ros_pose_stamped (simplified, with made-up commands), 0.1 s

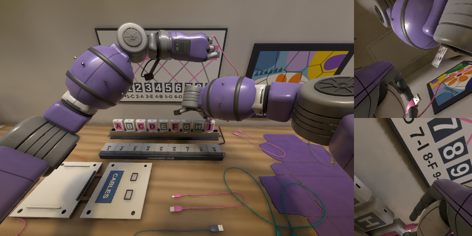R 701 -153 119, 10 -49 -87, 96 -17 21, 12, tips 15 28 124, 16 65 126, 6 44 74, -10 40 69. L 644 -97 399, 79 -61 -5, 61 79 0, 4, tips 17 -34 107, 18 -60 107, 6 -45 63, -10 -43 56. Base. Head 0 33. Camera 200 0 440, 84 0 -54, 0 -100 0
right_pose: {position: {x: 0.7011, y: -0.1527, z: 0.1186}, orientation: {x: 0.755, y: 0.603, z: -0.117, w: 0.231}}
right_gripper: {position: 0.0116}
right_thumb: {thumb_x: 0.0153, thumb_y: 0.0280, thumb_z: 0.1243}
right_index: {index_x: 0.0155, index_y: 0.0654, index_z: 0.1256}
right_middle: {middle_x: 0.0063, middle_y: 0.0438, middle_z: 0.0741}
right_ring: {ring_x: -0.0101, ring_y: 0.0395, ring_z: 0.0692}
left_pose: {position: {x: 0.6436, y: -0.0972, z: 0.3991}, orientation: {x: 0.233, y: 0.685, z: -0.224, w: 0.653}}
left_gripper: {position: 0.0039}
left_thumb: {thumb_x: 0.0166, thumb_y: -0.0336, thumb_z: 0.1067}
left_index: {index_x: 0.0181, index_y: -0.0602, index_z: 0.1075}
left_middle: {middle_x: 0.0064, middle_y: -0.0447, middle_z: 0.0630}
left_ring: {ring_x: -0.0104, ring_y: -0.0429, ring_z: 0.0558}
base: {forward: 0.0000, left: 0.0000, turn_left: 0.000}
head: {pan: -0.001, tilt: 0.571}

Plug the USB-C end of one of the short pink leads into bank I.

right_pose: {position: {x: 0.7026, y: -0.1467, z: 0.1279}, orientation: {x: 0.715, y: 0.620, z: -0.181, w: 0.268}}
right_gripper: {position: 0.0122}
right_thumb: {thumb_x: 0.0154, thumb_y: 0.0275, thumb_z: 0.1243}
right_index: {index_x: 0.0154, index_y: 0.0661, index_z: 0.1256}
right_middle: {middle_x: 0.0062, middle_y: 0.0437, middle_z: 0.0741}
right_ring: {ring_x: -0.0101, ring_y: 0.0405, ring_z: 0.0662}
left_pose: {position: {x: 0.6436, y: -0.0969, z: 0.3990}, orientation: {x: 0.233, y: 0.685, z: -0.224, w: 0.653}}
left_gripper: {position: 0.0000}
left_thumb: {thumb_x: 0.0170, thumb_y: -0.0383, thumb_z: 0.1046}
left_index: {index_x: 0.0185, index_y: -0.0559, index_z: 0.1054}
left_middle: {middle_x: 0.0064, middle_y: -0.0448, middle_z: 0.0630}
left_ring: {ring_x: -0.0103, ring_y: -0.0421, ring_z: 0.0561}
base: {forward: 0.0001, left: 0.0001, turn_left: 0.000}
